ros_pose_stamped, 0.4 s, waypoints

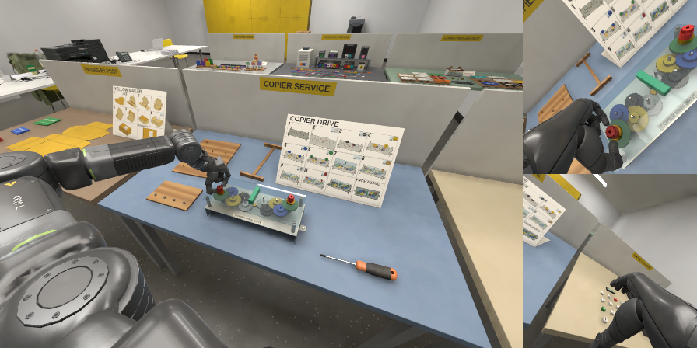R 405 -411 223, 42 2 -91, 91 5 42, 96, tips 15 -12 123, 21 106 124, 4 106 125, -13 107 122, -28 104 102. L 375 479 108, -20 -3 -98, -97 -11 20, 17, tips 18 -24 107, 17 -67 107, 7 -45 64, -10 -42 57, -22 -41 51. Base. Head 37 38. Camera 80 53 588, 60 47 -64, 60 -80 -3
right_pose: {position: {x: 0.4048, y: -0.4109, z: 0.2232}, orientation: {x: 0.673, y: 0.707, z: 0.156, w: 0.149}}
right_gripper: {position: 0.0960}
right_thumb: {thumb_x: 0.0150, thumb_y: -0.0121, thumb_z: 0.1231}
right_index: {index_x: 0.0211, index_y: 0.1057, index_z: 0.1242}
right_middle: {middle_x: 0.0040, middle_y: 0.1063, middle_z: 0.1253}
right_ring: {ring_x: -0.0125, ring_y: 0.1067, ring_z: 0.1216}
right_little: {little_x: -0.0282, little_y: 0.1044, little_z: 0.1022}
left_pose: {position: {x: 0.3748, y: 0.4787, z: 0.1077}, orientation: {x: 0.742, y: -0.663, z: -0.062, w: 0.078}}
left_gripper: {position: 0.0172}
left_thumb: {thumb_x: 0.0180, thumb_y: -0.0236, thumb_z: 0.1073}
left_index: {index_x: 0.0173, index_y: -0.0668, index_z: 0.1071}
left_middle: {middle_x: 0.0066, middle_y: -0.0447, middle_z: 0.0642}
left_ring: {ring_x: -0.0104, ring_y: -0.0423, ring_z: 0.0567}
left_little: {little_x: -0.0222, little_y: -0.0411, little_z: 0.0514}
base: {forward: 0.0000, left: 0.0000, turn_left: 0.000}
head: {pan: 0.645, tilt: 0.662}

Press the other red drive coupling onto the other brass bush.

right_pose: {position: {x: 0.4049, y: -0.4110, z: 0.2229}, orientation: {x: 0.673, y: 0.707, z: 0.156, w: 0.149}}
right_thumb: {thumb_x: 0.0149, thumb_y: -0.0120, thumb_z: 0.1231}
right_ring: {ring_x: -0.0126, ring_y: 0.1067, ring_z: 0.1216}
left_pose: {position: {x: 0.3752, y: 0.4784, z: 0.1101}, orientation: {x: 0.742, y: -0.663, z: -0.062, w: 0.077}}
left_gripper: {position: 0.0169}
left_thumb: {thumb_x: 0.0172, thumb_y: -0.0243, thumb_z: 0.1063}
left_index: {index_x: 0.0171, index_y: -0.0686, index_z: 0.1071}
left_middle: {middle_x: 0.0066, middle_y: -0.0441, middle_z: 0.0730}
left_ring: {ring_x: -0.0098, ring_y: -0.0397, ring_z: 0.0636}
left_little: {little_x: -0.0212, little_y: -0.0396, little_z: 0.0559}
